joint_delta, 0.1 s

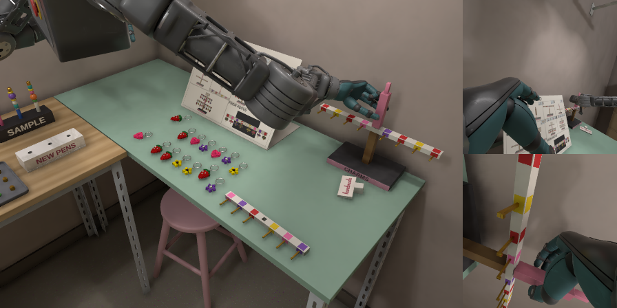R joints 45 42 -74 84 -22 -73 27, 647 -386 193, 29 -91 -31, 95 30 1, 33, tips 15 23 124, 24 70 125, 7 71 125, -10 41 60. L joints -52 4 40 140 109 -69 -29, 242 254 311, 15 -84 -52, -92 7 -38, 96, tips 15 12 123, 21 -106 124, 4 -106 125, -13 -107 122. Torso joints 496. Base. Camera -165 -914 724, 42 67 -61, 85 -53 0

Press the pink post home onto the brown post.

R501502501504502499497502t500499500i500501500m500501500r500499505 B500500500
